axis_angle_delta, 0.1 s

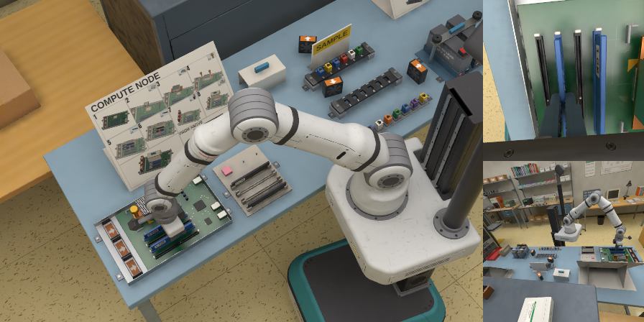R 610 -127 44, 0 0 -100, 24 -97 0, 5. Base. Camera 578 657 1558, -13 -52 -84, -94 33 -6

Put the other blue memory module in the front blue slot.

position: 0.0 0.0 -0.9; gripper: 0.0
base: 0.0 0.0 0.0
